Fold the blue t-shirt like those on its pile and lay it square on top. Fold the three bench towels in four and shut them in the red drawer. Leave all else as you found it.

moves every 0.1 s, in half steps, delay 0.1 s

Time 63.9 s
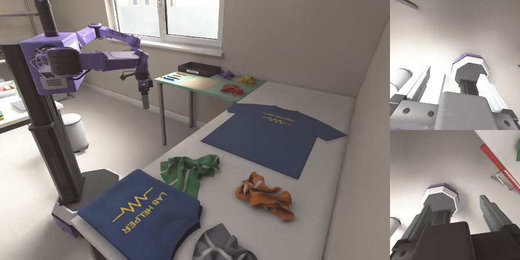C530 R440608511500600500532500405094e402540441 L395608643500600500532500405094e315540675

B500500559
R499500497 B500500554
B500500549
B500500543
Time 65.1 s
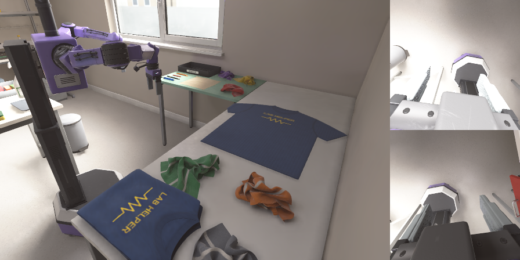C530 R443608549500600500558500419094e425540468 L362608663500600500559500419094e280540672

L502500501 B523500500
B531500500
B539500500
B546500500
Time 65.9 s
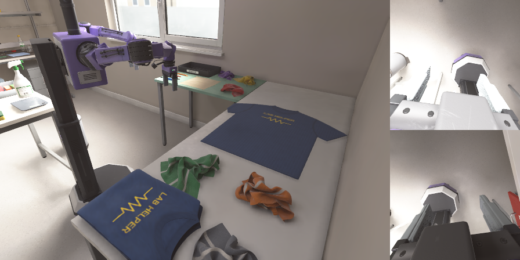C530 R470608568500600500558500419094e454540489 L388608682500600500559500419094e309540693

B571500500
B573500500
B574500501
B574500501
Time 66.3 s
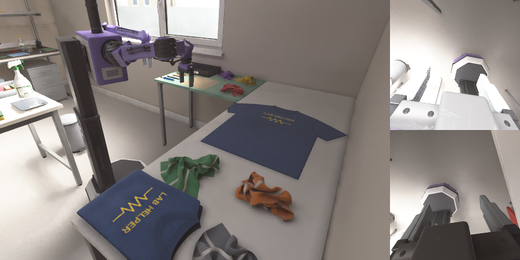C530 R494608586500600500558500419094e479540507 L412608699500600500559500419094e333540710

B573500500
B571500500
B567500500
B563500500
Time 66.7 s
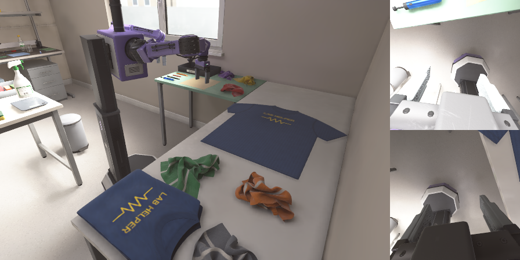C530 R519608603500600500558500419094e503540524 L437608717500600500559500419094e357540727

B558500500
B552500500
B544500501
B537500500
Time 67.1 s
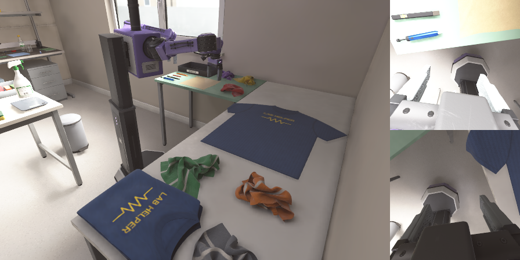C530 R538609617500600500558500419094e521540537 L456609731500600500559500419094e375540740

B529500500
B521500500
B512500500
B505500499
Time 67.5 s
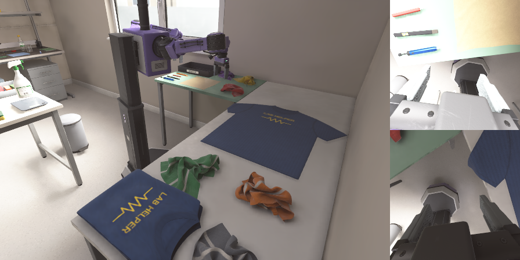C530 R547609624500600500558500419094e529540543 L465609738500600500559500419094e382540746

B502500494
B504500486
R500500500 B507500475
R504502501 L507502500 B510500466
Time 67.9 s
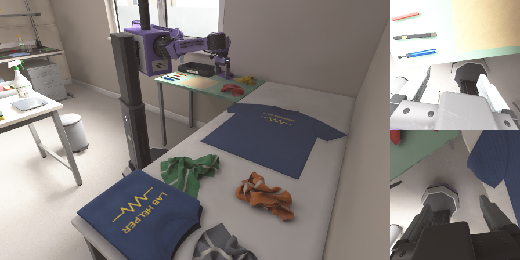C530 R547608621500600500556500417094e527540540 L468608737500600500557500418094e388540748

B512500458
R502502497 L504500498 B514499451
L499498497500502500500 B516499444
B519499437
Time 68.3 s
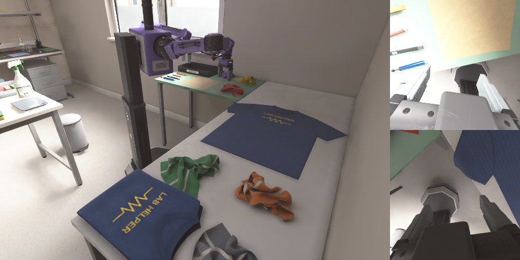C530 R552608607500600500545500411094e520541528 L489608732500600500546500411094e412540753

B520499432
B522499426
R501500498 L503500499 B523498422
B524498418
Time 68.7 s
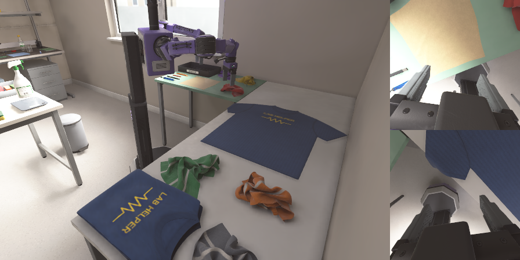C530 R555608584500600500527500404094e508541512 L518608719500600500526500404094e449540755

B525498415
B525498415
B526498414
B525498414
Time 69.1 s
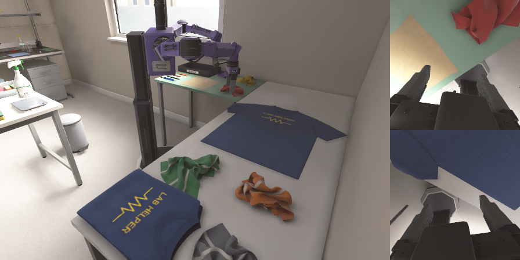C530 R551608552500600500499500400094e489541497 L553608692500600500499500400094e491540747

B525498415
L500500498 B524498417
B524498421
B522498425
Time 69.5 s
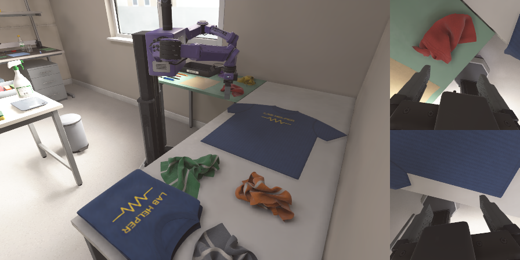C530 R543608529500600500478500402094e467541488 L574608665500600500478500403094e530540730

B521498431
B519498436
B517499443
L499498503 B515499450
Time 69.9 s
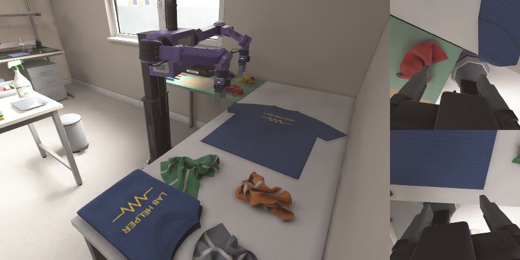C530 R530608509500600500459500409094e449541484 L588608637500600500459500409094e557540710

B513499457
R501498502 B510499464
L499500503 B507499473
B505499482
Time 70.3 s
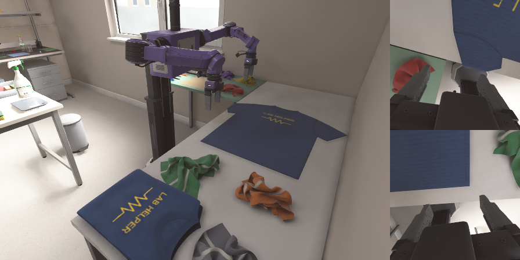C530 R522608499500600500449500414094e439541484 L594608619500600500448500414094e570540697

R502500503 L499500506500498500500 B503499491
R502500503
L499500503
hold
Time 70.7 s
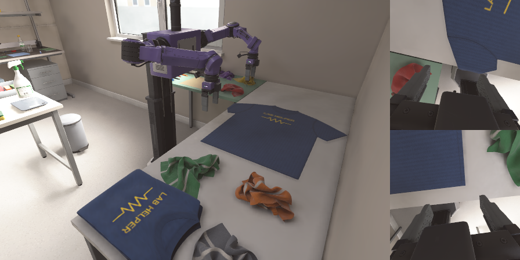C530 R520608497500600500447500415094e438540484 L595608616500600500447500415094e571540695

hold
hold
hold
hold
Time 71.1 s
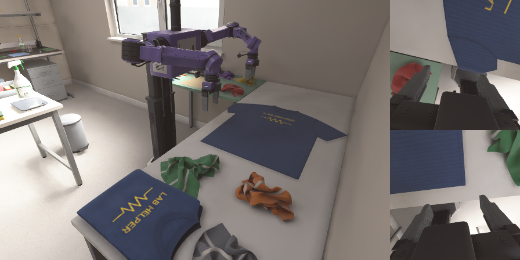C530 R520608497500600500447500415094e438540484 L594608616500600500447500415094e571540695

R502504499500496500500 L503504501500504500500 B500500500
R503508498500490500497 L506508498500510500497
R506516494500482500500 L512516497500518500500
R507522493500476500497 L516522495500526500500
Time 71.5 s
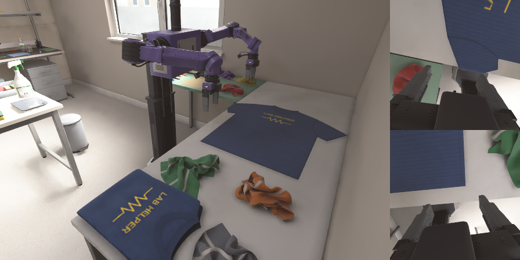C530 R520610497500600500451500413091e439541484 L595610616500600500443500418091e572540695

R510528489500470500500 L520528494500532500500
R511530488500466500500 L523530495500536500495
R511532488500464500500 L525532494500538500500
R512532490500464500495 L525532494500540500500
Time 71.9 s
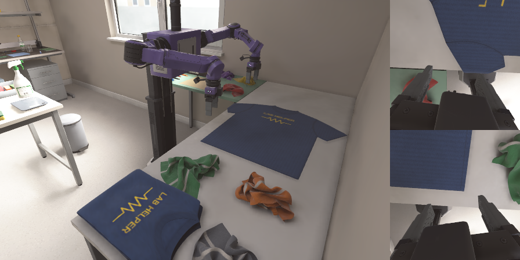C530 R522615495500600501470500405089e441542483 L599615615500600500427500432086e573542692

R511532488499464498500 L525534494500540500500
R511532488499464498497 L525534494500540500495
R511532488499464498500 L525534494499540498500
R513532487500464500500e517518496 L525532494499540498497e508520486
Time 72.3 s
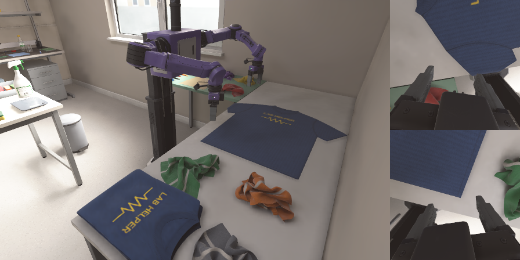C530 R524621493500600500492500400081e444544483 L604621614500600500412500452081e575544689

R513532487500464500500 L525532494499540498500e509522485
R513534487500464500495 L525532494500538500500e510520482
R511534488500462500500 L525532494500538500500e508518486
R511534488500462500500 L523532492500540500495
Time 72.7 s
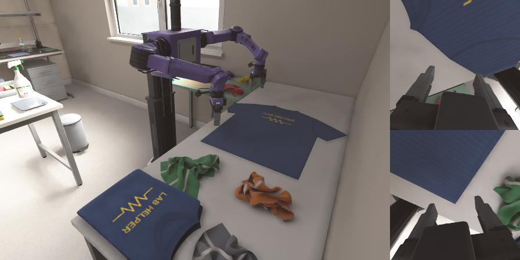C530 R527627491500600501515501401076e447547483 L608627612500600500403500475078e577547686

R511532488499464498500 L525534494500540500500
R511532488499464498495 L525534494500540500500
R512532490499464498500 L525532494499538498500
R511532488500464500497 L525532494499538498495
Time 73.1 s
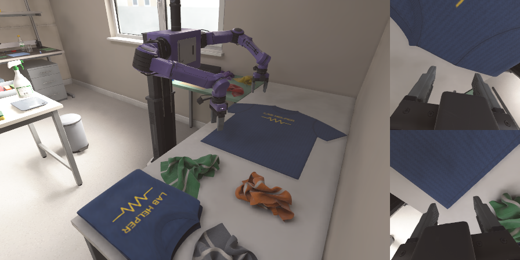C530 R529633489500600500537500407071e450550483 L613633611500600500400500500073e578550683

R511532488500464500500 L525532494499540498500
R513532487500464500500 L525534494500540500500
R513534487500462500500 L525534494500540500500
R513534487499464498495e515522502 L525532494500540500495e505510485
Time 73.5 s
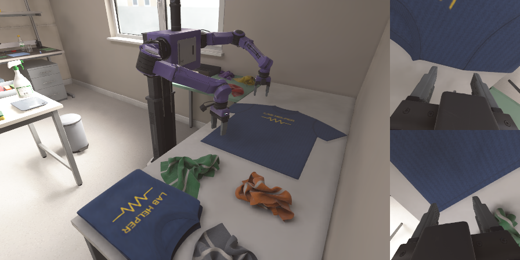C530 R531639486500600501557501418068e453552483 L617639610500600500403500524068e580553679

R511534488499464498500e515522502 L525532494500540500500e503526482
R512532490499464498500e514522503 L525532494500538500500
R510528489500466500500e514518503 L523530495500534500500
R511526491498470501497 L521526496499532498497
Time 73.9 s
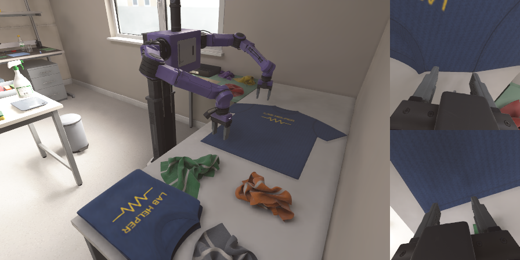C530 R533645484500600500574500433063e456556483 L621645609499600500412499547063e581558675

R507520493500478500500 L517520496499526498500
R504516495500484500500 L511516498499518498500
R502508496 L505508497500510500500
R502502499499496498500
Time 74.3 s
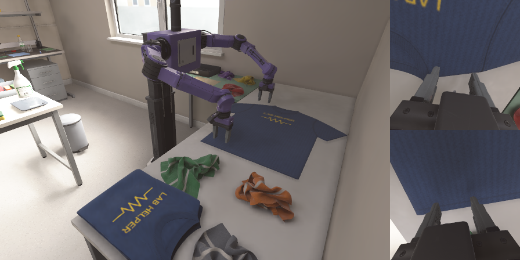C530 R535648483500600500581500442060e458558484 L624648609500600500419500558060e581559673

R500500500 L500500500
hold
hold
R497504499 L498504501
R495508496 L497508499
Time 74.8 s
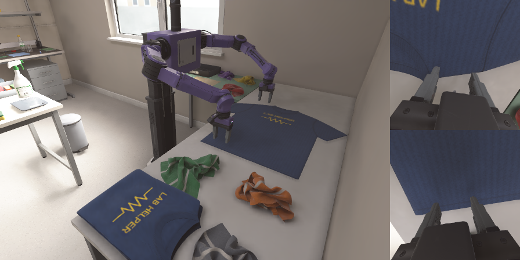C530 R534648483500600500581500442060e458558484 L624648609500600500419500558060e581560672

R491516496 L496516498
R488520493 L498520497
R487522494 L498522497
R490522495 L498522497
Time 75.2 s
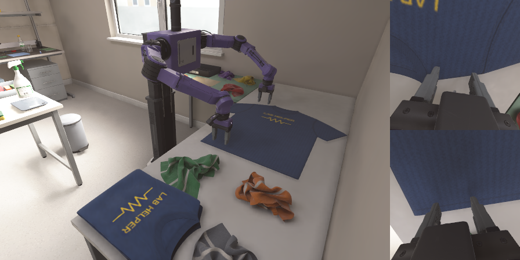C530 R533651482500600500581500442060e457559484 L623651608500600500419500558060e581561671

R493520497 L497520499
R497518499 L497518499
R497516499 L500516500
R498514501 L500514500
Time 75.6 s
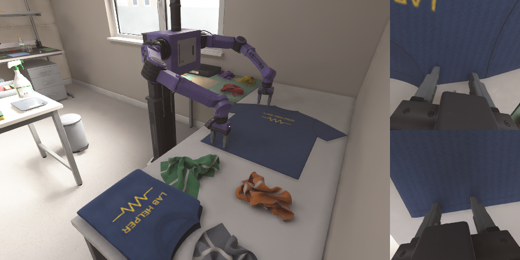C530 R532655482500600500581500442060e457560484 L623655608500600500419500558060e581562670

R500510500 L500510500
R500506500 L500506500
R500504500 L500504500
hold
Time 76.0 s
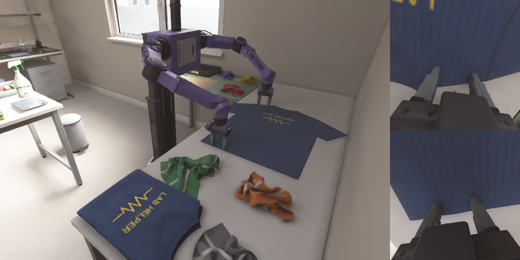C530 R532656482500600500581500442060e458560484 L623656608500600500419500558060e581563670

hold
R500502500501500502491 L500502500500500500490
L500502500500500500490
hold
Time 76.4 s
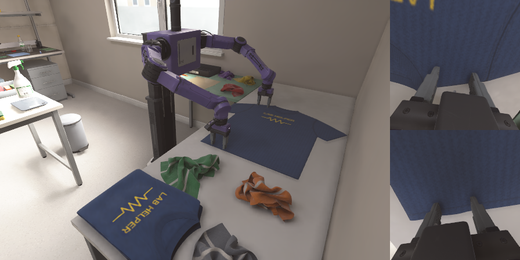C530 R532656482500600500581500442051e458560484 L623656608500600500419500558050e581563670

hold
R500502500500500500493 L500502500500500500494
hold
R500502500500500500492 L500502500500500500492
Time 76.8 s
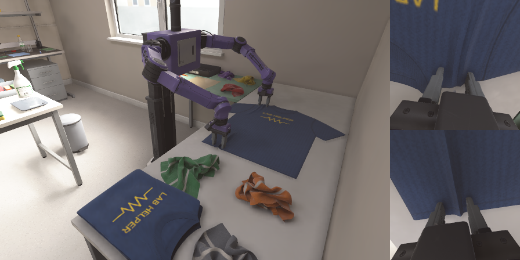C530 R532656482500600500581500442044e458560484 L623656608500600500419500558044e581563670

hold
R500502500500500500493 L500502500500500500492
hold
R500502500500500500492 L500502500501500502492
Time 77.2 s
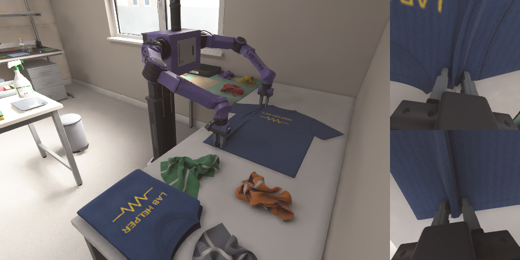C530 R532656482500600500581500442029e458560484 L623656608500600500419500558028e581563670

hold
hold
hold
R499502498500500500492 L500502500500500500493
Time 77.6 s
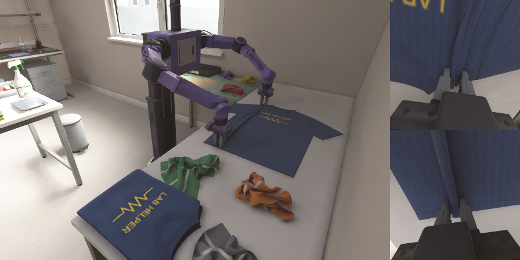C530 R532656482500600500581500442021e458560484 L623656608500600500419500558021e581563670

hold
R500502500500500500494 L500502500500500500494
R500502500
hold
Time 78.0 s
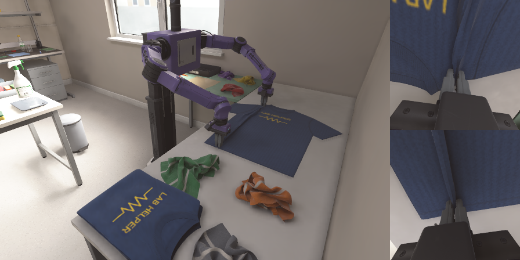C530 R532656482500600500581500442007e458560484 L623656608500600500419500558009e581563670

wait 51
R500492500 L501494502
R500482500 L501482502
R501464497e486490497 L501464502e500488512
R501448497500500500495e481484496 L501446502e499480517
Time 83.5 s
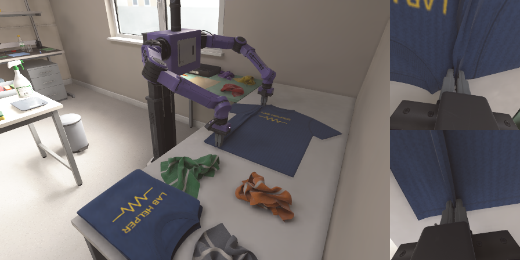C530 R532654482500600500581500442006e457559484 L623654608499600500419500558008e581562671

R499432498499500498500e478478495 L501432502499500498500e497476525
R499424498498500497500e475470494 L499424503498500497500
R497420499497500495500e468470494 L499420503496500493500
R497418499493500493500e465474496 L499420503495500492500
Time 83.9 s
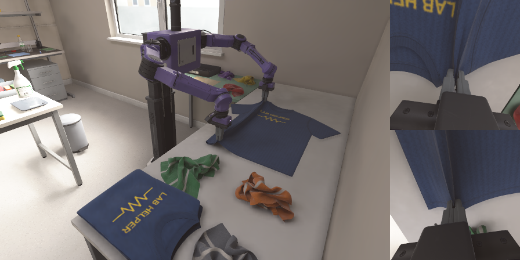C530 R532642481501600499581498442004e452555483 L623642608501600499419502558008e580557676

R497418502493500493500 L498418504495500492500
R495418503492500491500 L496418505495500492500
R492420505494500490500 L493418507495500492500
R490418506494500490500 L493418507494500490500
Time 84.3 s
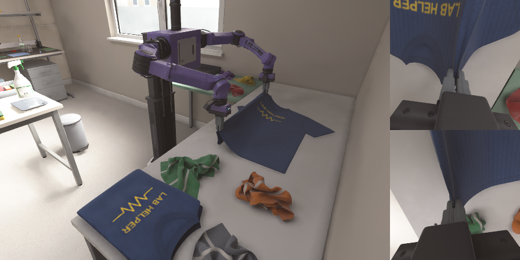C530 R531628482507600495581492442004e445550482 L623628609507600495419508558008e578550683

R490418506494500490500 L491418508494500490500e484480538
R488418508495500492500 L489420509494500490500
R486420509493500493500 L488420510493500493500
R486420509493500493500 L488420510492500491500
